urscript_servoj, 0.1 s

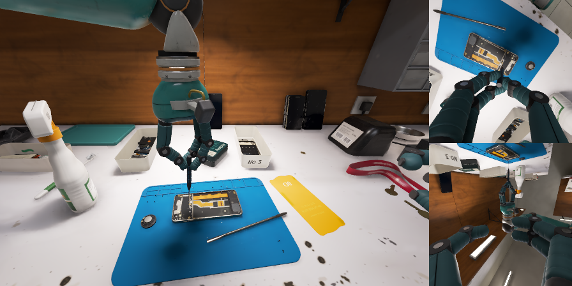R joints -15 49 3 120 -40 44 -5, 338 -223 932, 50 87 0, -87 50 -1, 33, tips 0 -26 130, 12 25 131, -12 24 131. L joints 89 39 -77 97 -97 84 -165, 450 48 872, 0 1 -100, -49 87 0, 0, tips 0 9 145, 12 -7 147, -12 3 143. Torso joints 470. Base. Head -1 29. Camera 199 -1 1047, 88 -1 -48, -1 -100 0
servoj([-0.2535, 0.8615, 0.0463, 2.0873, -0.7019, 0.7658, -0.0949]) # right
rq_move(187) # right
set_thumb([0.000, -0.026, 0.130]) # right
set_index([0.012, 0.025, 0.131]) # right
set_middle([-0.012, 0.024, 0.131]) # right
servoj([1.5470, 0.6804, -1.3398, 1.6856, -1.6898, 1.4578, -2.8750]) # left
rq_move(255) # left
set_thumb([0.000, 0.009, 0.145]) # left
set_index([0.012, -0.007, 0.147]) # left
set_middle([-0.012, 0.003, 0.143]) # left
set_torso([0.470])
set_base([0.000, 0.000, 0.0000])
set_head([-0.0102, 0.4976])

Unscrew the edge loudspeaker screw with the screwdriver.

set_middle([-0.012, 0.025, 0.131]) # right
servoj([1.5496, 0.6819, -1.3376, 1.6871, -1.6866, 1.4606, -2.8732]) # left
set_thumb([0.000, -0.004, 0.140]) # left
set_index([0.012, 0.010, 0.139]) # left
set_middle([-0.012, 0.006, 0.142]) # left
set_base([0.000, 0.000, 0.0001])
set_head([-0.0102, 0.4946])
